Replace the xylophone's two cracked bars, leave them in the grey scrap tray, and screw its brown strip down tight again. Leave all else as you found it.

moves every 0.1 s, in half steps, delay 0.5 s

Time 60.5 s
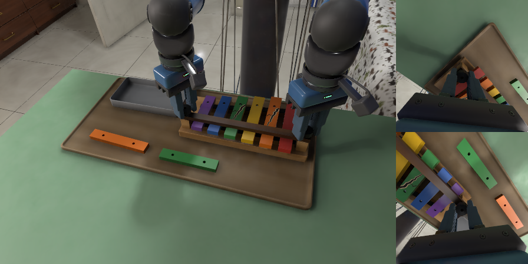C548 R485611368500600500429500429026e492565447 L548611347500600500408500460026e584559418

R500498500500382500500 L500500500500384500500
R500498500500384500500 L500500500500384500500
R500498500500384500500 L500500500500382500500
R500498500500384500500 L500500500500382500500
R500498500500382500500 L500498500500384500500
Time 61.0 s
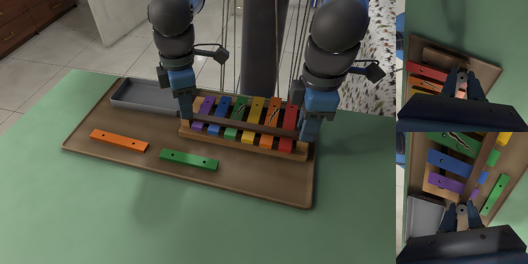C548 R485611369500600501532501405026e492565447 L548611347500600500496500400026e584559418

R500498500500382500500 L500498500500384500500
R500498500500384500500 L500500500500382500500
R500498500500384500500 L500500500500382500500
R502498499500382500500 L500500500500384500500
R502498499500382500500 L500500500500384500500
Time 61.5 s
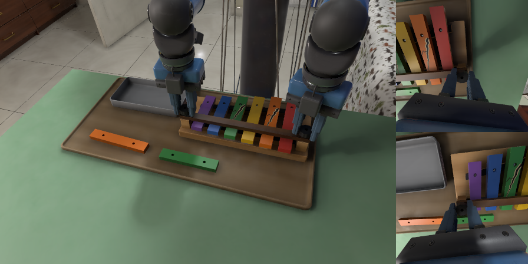C548 R485611369499600500599501486026e492565447 L548611347500600500588500452026e584559418

R502498499500382500500 L500500500500382500500
R502498499500384500500 L500500500500382500500
R500500500500384500500 L500500500500384500500
R501500502500382500500 L500498500500384500500
R501500502500384500500 L500498500500384500500
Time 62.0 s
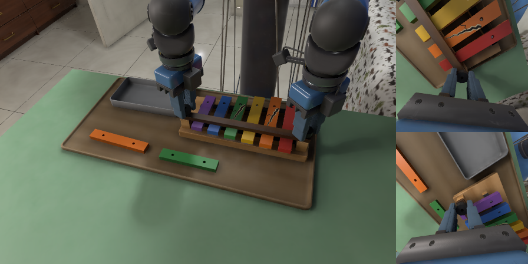C548 R484611369499600500556500583026e492565447 L548611347500600500582500557026e584559418

R500500500500390500500 L500500500500390500500
R500500500500416500500 L500500500500416500500
R501498502500450500500 L500498500500448500500
R501492502500478500500 L501492502500476500500
R501486502 L501486502
